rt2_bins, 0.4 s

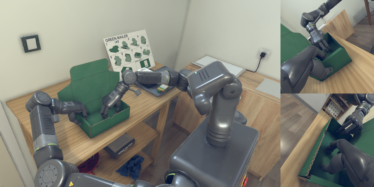R 559 -43 879, 4 1 -100, 16 99 2, 42, tips 16 19 124, 23 76 125, 6 75 125, -10 41 67, -21 39 60. L 591 103 910, -8 -28 -96, 18 94 -29, 4, tips 16 -29 124, 23 -49 125, 6 -47 123, -10 -43 56, -22 -42 51. Base. Camera 10 451 1531, 50 -66 -56, -75 -65 9

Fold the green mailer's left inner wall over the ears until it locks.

0 128 128 128 128 128 128 144 128 128 128 128 128 128 128 128 128 128 128 128 128 128 128 127 128 123 128 123 128 255 126 137 134 130 123 130 129 123 131 128 128 128 128 127 127 128 128 128
